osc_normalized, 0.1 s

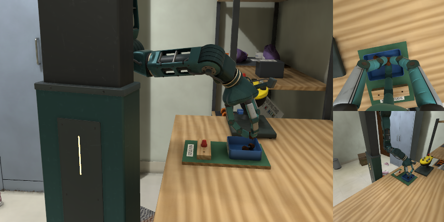R 98 -388 903, 3 -34 -94, -86 47 -19, 8, tips 0 -12 153, 11 6 152, -11 7 153. Base. Camera -880 -432 1207, 93 28 -25, 29 -96 1

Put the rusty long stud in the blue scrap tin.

[0.000, 0.000, -0.060, 0.000, 0.000, 0.000, 1.00, 0.000, 0.000, 0.000, 0.000, 0.000, 0.000, 0.000, 0.000, 0.000, 0.000, 0.000, 0.000]
